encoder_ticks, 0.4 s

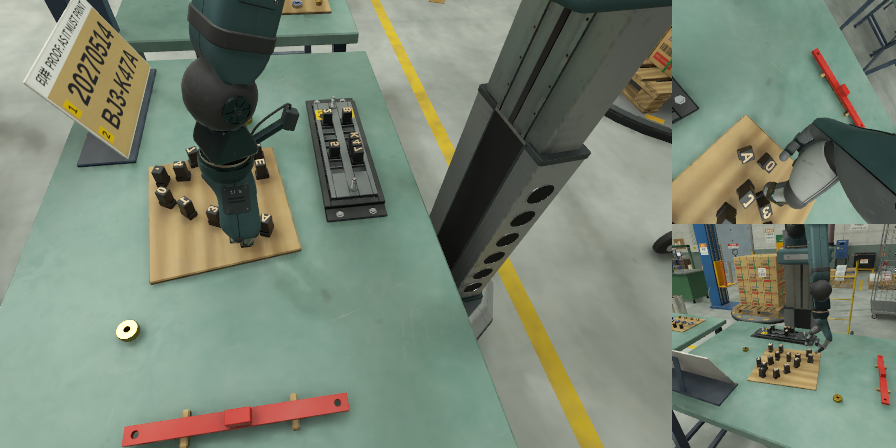R joints -22 71 86 15 -70, 547 170 85, 13 -56 -82, 4 83 -56, 22, tips 15 21 124, 15 73 125, 6 44 74. Torso joints 930. Base. Camera 508 550 555, -18 -57 -80, -97 25 4
1795,2851,3027,2223,1246,22,15,21,124,15,73,125,6,44,74,930,0,0,2048

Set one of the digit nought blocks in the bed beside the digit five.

1797,2892,2997,2212,1244,22,16,21,124,15,73,125,6,43,74,930,0,0,2048
